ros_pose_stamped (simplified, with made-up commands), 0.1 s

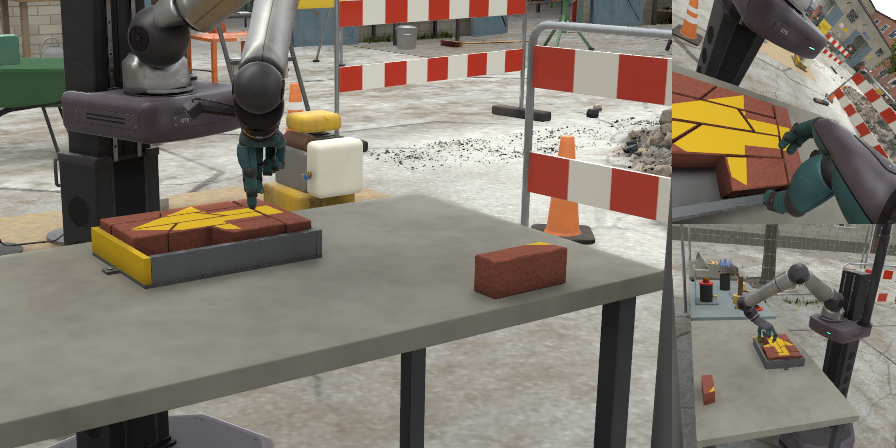R 412 -131 924, -8 9 -99, -65 75 12, 57, tips 15 10 125, 23 83 126, 7 83 125, -10 40 66, -22 39 59. Base. Camera 1632 -1463 1340, -60 76 -25, 79 62 0
pose: {position: {x: 0.4117, y: -0.1315, z: 0.9236}, orientation: {x: 0.350, y: -0.935, z: -0.057, w: 0.023}}
gripper: {position: 0.0572}
thumb: {thumb_x: 0.0149, thumb_y: 0.0105, thumb_z: 0.1247}
index: {index_x: 0.0234, index_y: 0.0827, index_z: 0.1256}
middle: {middle_x: 0.0066, middle_y: 0.0828, middle_z: 0.1254}
ring: {ring_x: -0.0097, ring_y: 0.0402, ring_z: 0.0657}
little: {little_x: -0.0216, little_y: 0.0392, little_z: 0.0595}
base: {forward: 0.0000, left: 0.0000, turn_left: 0.000}

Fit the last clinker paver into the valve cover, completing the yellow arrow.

pose: {position: {x: 0.4181, y: -0.1293, z: 0.9240}, orientation: {x: 0.124, y: -0.990, z: -0.060, w: 0.006}}
thumb: {thumb_x: 0.0150, thumb_y: 0.0101, thumb_z: 0.1247}
index: {index_x: 0.0233, index_y: 0.0829, index_z: 0.1256}
middle: {middle_x: 0.0066, middle_y: 0.0830, middle_z: 0.1254}
ring: {ring_x: -0.0097, ring_y: 0.0401, ring_z: 0.0655}
little: {little_x: -0.0214, little_y: 0.0392, little_z: 0.0592}
base: {forward: -0.0001, left: 0.0000, turn_left: 0.000}
